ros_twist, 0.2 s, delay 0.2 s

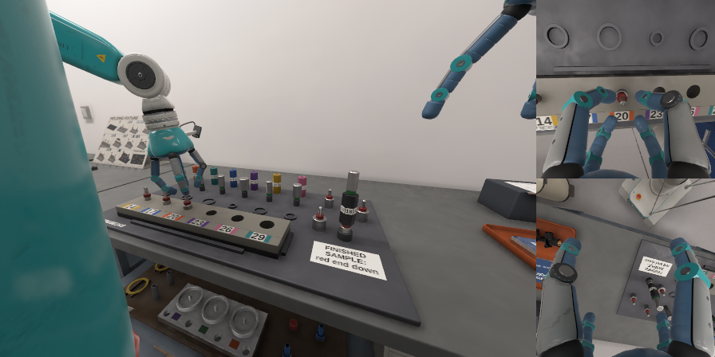R 416 45 1094, 0 0 -100, 0 100 0, 126, tips 0 -73 123, 72 0 123, 0 72 123, -72 0 123. L 236 481 943, 16 -4 -99, 95 -26 16, 35, tips 0 24 123, 24 0 123, 0 -24 123, -24 0 123. Base. Head 50 18. Camera 136 72 1080, 61 73 -30, 77 -64 0

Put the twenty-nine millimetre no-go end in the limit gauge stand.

right_twist: {linear: {x: 0.002, y: 0.000, z: -0.001}, angular: {x: 0.00, y: 0.00, z: 0.00}}
right_gripper: {position: 0.126}
right_thumb: {thumb_x: 0.000, thumb_y: 0.000, thumb_z: 0.000}
right_index: {index_x: 0.000, index_y: 0.000, index_z: 0.000}
right_middle: {middle_x: 0.000, middle_y: 0.000, middle_z: 0.000}
right_ring: {ring_x: 0.000, ring_y: 0.000, ring_z: 0.000}
left_twist: {linear: {x: 0.168, y: -0.179, z: 0.014}, angular: {x: -0.01, y: 0.11, z: -0.19}}
left_gripper: {position: 0.035}
left_thumb: {thumb_x: 0.000, thumb_y: 0.000, thumb_z: 0.000}
left_index: {index_x: 0.000, index_y: 0.000, index_z: 0.000}
left_middle: {middle_x: 0.000, middle_y: 0.000, middle_z: 0.000}
left_ring: {ring_x: 0.000, ring_y: 0.000, ring_z: 0.000}
cmd_vel: {linear: {x: 0.000, y: 0.000}, angular: {z: 0.00}}
head: {pan: 0.00, tilt: 0.00}
